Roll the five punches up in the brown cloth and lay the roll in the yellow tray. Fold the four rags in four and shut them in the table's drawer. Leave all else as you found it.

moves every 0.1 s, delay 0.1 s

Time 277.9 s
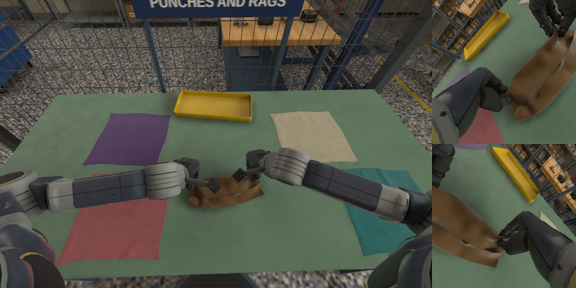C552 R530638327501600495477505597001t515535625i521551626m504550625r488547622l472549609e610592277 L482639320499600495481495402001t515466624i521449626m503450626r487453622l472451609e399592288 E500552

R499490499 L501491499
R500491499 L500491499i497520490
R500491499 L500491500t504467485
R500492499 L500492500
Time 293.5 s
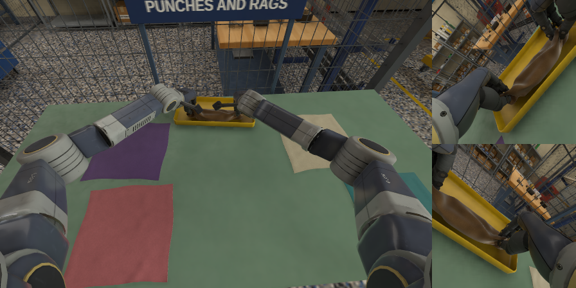C552 R523636401501597522496478597000t515536625i521551626m504551626r488547622l472549609e579587307 L474636402499597523463521409000t516464624i522448626m503451626r487453622l472451609e417583305 E500552

R501503504495500500500t504533485 L499502504495500501500
R501503505494500500500 L499503504495500500500
R501503504494500500500 L499503504494500500500
R502503504495500500500 L499503505494500500500
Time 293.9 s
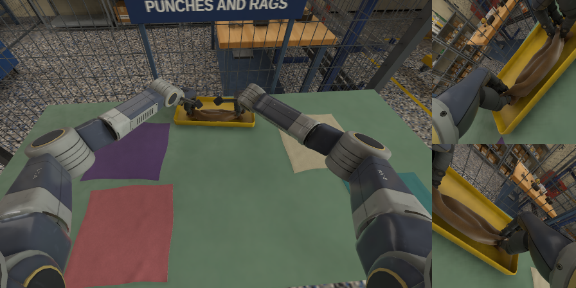C552 R523638403501599513496487599000t515536625i521551626m504551626r488547622l472549609e575585309 L474638404499599513463512408000t516465624i522448626m503451626r487453622l472451609e422581308 E500552

R502504504495500500500 L499503505495500500500
R502504504495500500500 L499504504496500501500
R502503503496500500500 L499503503496500501500
R502502501 L499502501498500500500
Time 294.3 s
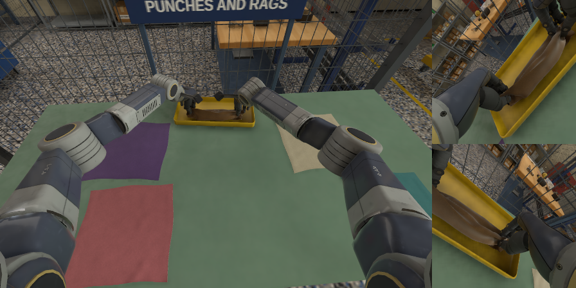C552 R524640405501600506496494600000t515536625i521551626m504551626r488547622l472549609e571583311 L473640406498600507463506407000t516465624i522448626m503451626r487453622l472451609e428580311 E500552

hold
hold
hold
hold
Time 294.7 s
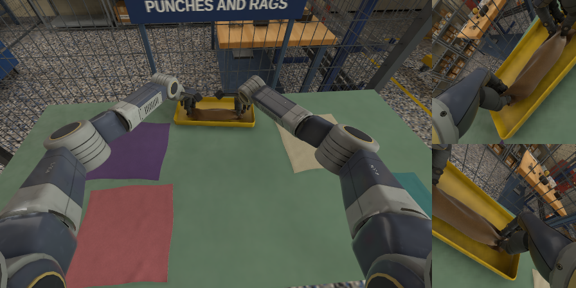C552 R524640405501600505496495600000t515536625i521551626m504551626r488547622l472549609e571583311 L473640407498600506463505407000t516465624i522448626m503451626r487453622l472451609e428580311 E500552

hold
Lt502469486
Rt503524490i499488495m500497497r499506501l499505501 Lt501477491i498513495m501503497r499494501l499495501
R500500499t501503498i500508501m500511500r499516501l498513501 Lt500497497i499494499m501488499r499484501l498485502
Rt500487500i500520500m500524502r499527502l500524500 Lt499513500i499482500m500476501r498475500l499479501
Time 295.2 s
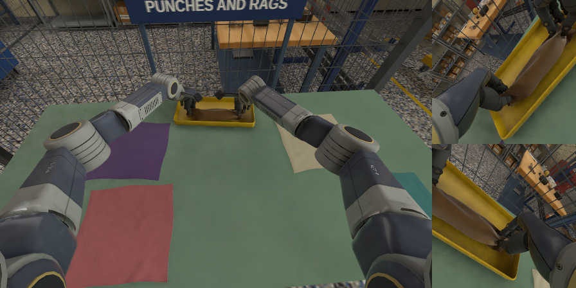C552 R524640405501600505496495600002t515537624i521553626m504554625r487553623l471554610e571583311 L473640407498600506463505407002t516464624i523448626m503447626r487447622l471445610e428580311 E500552

Rt500482500i499521499m500520500r500518499 Lt499517501i498482499m501482500r501480500l501479500
Rt499481501i499520498r501508498 Lt499518501i498482499m501487499r502491499l502487499
Rt500492500i500513497r501504498l501506499 Lt499508500i499491499r501495499l502493499
R500499498t500498500i500509498 Lt500502500i500496500
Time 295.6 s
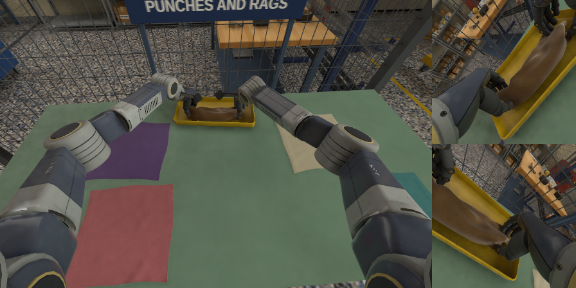C552 R524640405501600505496495600041t515519624i520576624m504573625r487571621l472574609e571583311 L473640407498600506463505407039t515481624i520427625m504427625r488428622l472425610e428580311 E500552

Ri500500501 Lm500499500r500497500
Ri500496502
Ri500494501
hold
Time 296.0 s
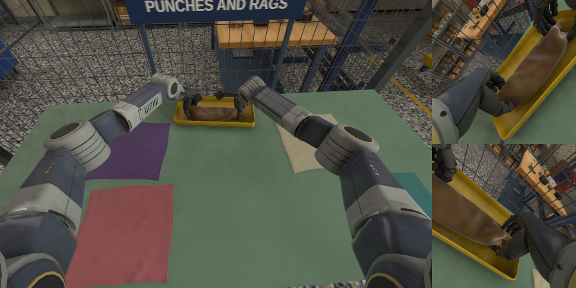C552 R524640405501600505496495600040t515519624i521576625m504574625r488574621l472576609e571583311 L473640407498600506463505407040t515481624i521426625m504426625r488425622l473424609e428580311 E500552

hold
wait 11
L500499497
hold
L500499498
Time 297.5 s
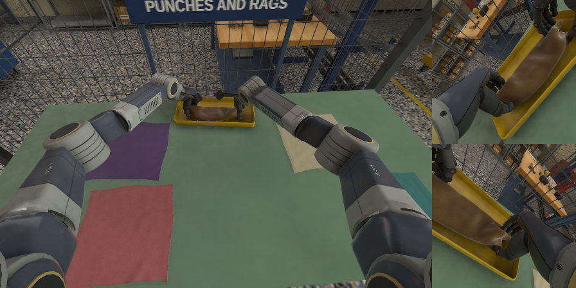C552 R524640405501600505496495600040t515519624i521574625m504574625r488574621l472576609e571583311 L473640407498600506463505407040t515481624i521426625m504426625r488425622l473424609e427580310 E500552

hold
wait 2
R500494498e500494502 L500493498e500494502
R501488498 L499488498
R502483498 L498483497
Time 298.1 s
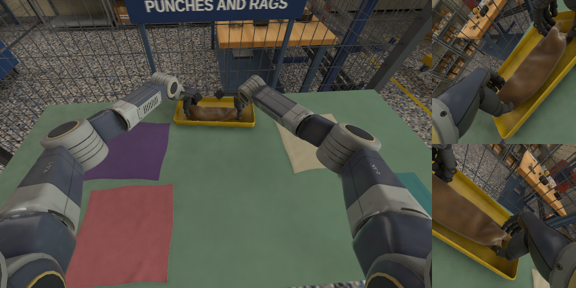C552 R524638405501600505496495600040t515519624i521574625m504574625r488574621l472576609e572581311 L473638406498600506463505407040t515481624i521426625m504426625r488425622l473424609e426578311 E500552

R502481497 L498481496
R503481496 L497480496
R504481495 L496481495
R506481494 L494482494
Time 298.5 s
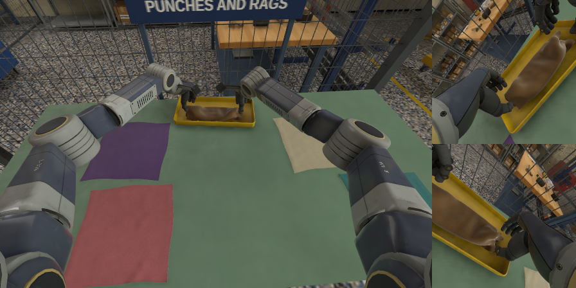C552 R526629403501600506496494600040t515519624i521574625m504574625r488574621l472576609e575579311 L471629405498600506463505407040t515481624i521426625m504426625r488425622l473424609e423576310 E500552

R508482492 L493482493
R508484491 L492482492
R508484491 L492484491
R507486492e508493499 L493487492e491492498
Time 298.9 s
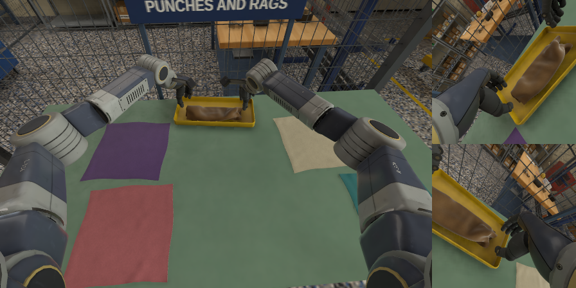C552 R529623400501600506496494600040t515519624i521574625m504574625r488574621l472576609e580577310 L468623402498600506463505407040t515481624i521426625m504426625r488425622l473424609e417573309 E500552

R506489494 L495490494
R503494496 L497493496
hold
hold
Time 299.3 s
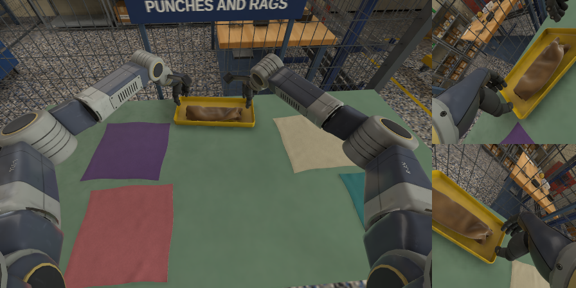C552 R530620399501600505496495600040t515519624i521574625m504574625r488574621l472576609e583576309 L467620401498600506463505407040t515481624i521426625m504426625r488425622l473424609e415571308 E500552

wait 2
B500501500
B498506500
B495515500
B491525499
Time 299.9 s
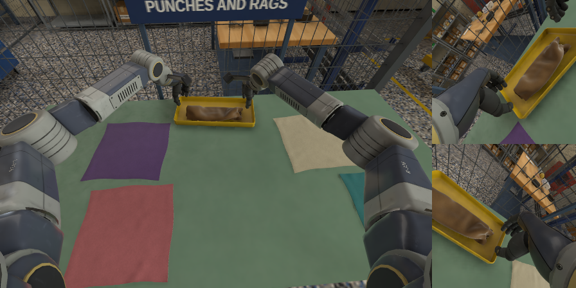C552 R530621399501600505496495600040t515519624i521574625m504574625r488574621l472576609e580576309 L466620401498600506463504407040t515481624i521426625m504426625r488425622l473424609e412571307 E500552

B487536499
B484545500
R497498498 B482552499
B480556499
